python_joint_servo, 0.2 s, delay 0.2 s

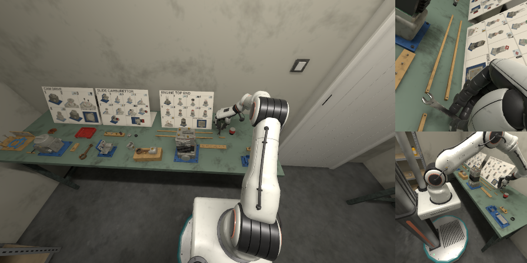R joints 10 53 73 24 71 -131, 721 16 868, -1 0 -100, 24 97 0, 6, tips 21 51 177, 34 79 178, 8 78 178, -15 61 79, -31 60 72. Torso joints 569. Base. Head 3 49. Camera 21 160 1632, 65 3 -76, 5 -100 0
arm.servo_j([0.180, 0.923, 1.280, 0.426, 1.231, -2.278])
arm.gripper.move(0.006)
arm.move_thumb(0.021, 0.051, 0.177)
arm.move_index(0.034, 0.079, 0.178)
arm.move_middle(0.008, 0.078, 0.178)
arm.move_ring(-0.015, 0.061, 0.079)
arm.move_little(-0.031, 0.060, 0.072)
torso.move(0.569)
base.move(0.000, 0.000, 0.000)
head.move(0.054, 0.863)

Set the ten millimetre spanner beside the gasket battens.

arm.servo_j([0.106, 0.783, 1.321, 0.360, 1.320, -2.229])
arm.gripper.move(0.000)
arm.move_thumb(0.022, 0.065, 0.173)
arm.move_index(0.033, 0.072, 0.176)
arm.move_middle(0.008, 0.072, 0.175)
arm.move_little(-0.030, 0.059, 0.073)
head.move(0.056, 0.864)
